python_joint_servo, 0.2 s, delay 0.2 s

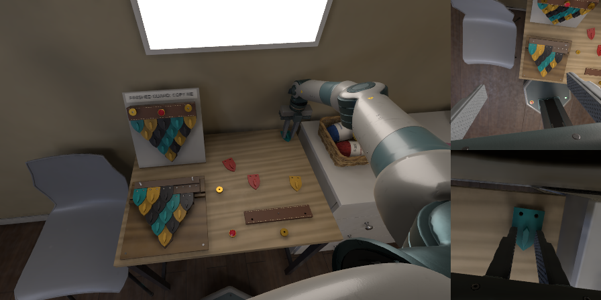R joints 70 41 -105 34 -75 61 -170, 685 -575 22, 0 0 -100, -32 -95 0, 28. L joints 143 20 -124 71 -42 98 -141, 611 169 690, 0 0 -100, 0 -100 0, 128. Torso joints 829. Base. Head -21 50. Camera 129 -30 770, 59 -23 -77, -37 -93 0
right.servo_j([1.213, 0.717, -1.824, 0.596, -1.307, 1.072, -2.966])
right.gripper.move(0.028)
left.servo_j([2.490, 0.351, -2.163, 1.239, -0.725, 1.708, -2.458])
left.gripper.move(0.128)
torso.move(0.829)
base.move(0.000, 0.000, 0.000)
head.move(-0.375, 0.873)

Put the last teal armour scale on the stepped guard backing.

right.servo_j([1.207, 0.709, -1.821, 0.578, -1.303, 1.071, -2.975])
